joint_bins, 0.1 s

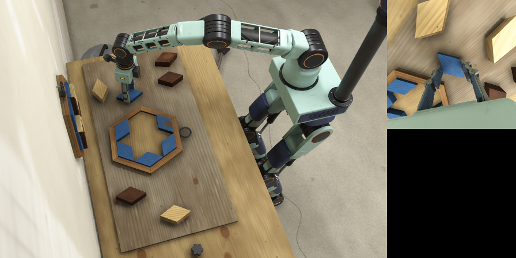R joints 6 65 -23 58 24 60 0, 658 -189 47, 0 -1 -100, -47 -88 0, 54. Torso joints 394. Base. Camera 753 865 1509, -18 -48 -86, -96 27 5

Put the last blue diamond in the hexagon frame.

128 127 128 128 128 129 128 81 128 128 128 128
